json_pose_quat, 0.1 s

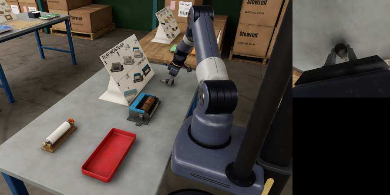R 364 -507 27, 25 -3 -97, -3 100 -4, 35. Base. Camera 47 678 684, 32 -78 -54, -92 -38 1
{"arm": {"position": [0.364, -0.507, 0.027], "rotation": [0.126, -0.015, 0.992, -0.018], "gripper": 0.035}, "base": [0.000, 0.000, 0.000]}

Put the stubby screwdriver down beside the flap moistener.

{"arm": {"position": [0.364, -0.508, 0.019], "rotation": [0.128, -0.016, 0.991, -0.018], "gripper": 0.000}}
